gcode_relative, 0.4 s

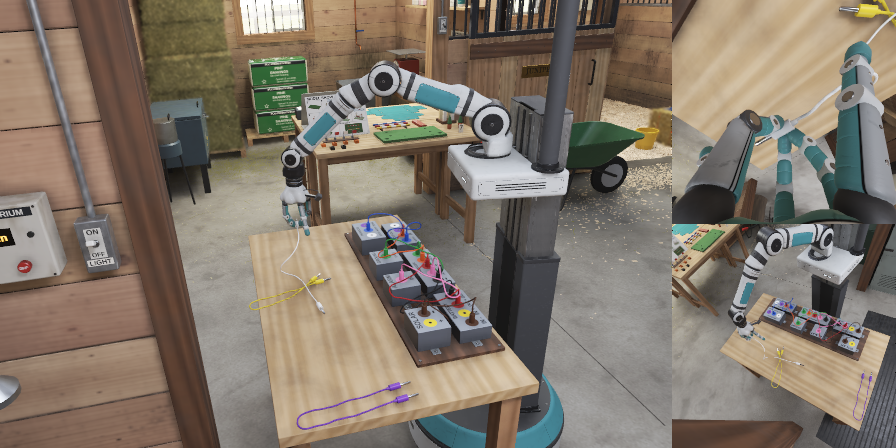R 710 -108 129, 4 0 -100, 99 12 4, 9, tips 0 -13 146, 98 -32 141, 5 10 145, -6 10 145, -99 -32 141. Base. Camera 559 1564 891, 0 -91 -42, -100 2 -5

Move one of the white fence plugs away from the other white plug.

G91 G1 X1.9 Y-11.4 Z-81.9 A0.1 B1.8 C2.7 S19.5
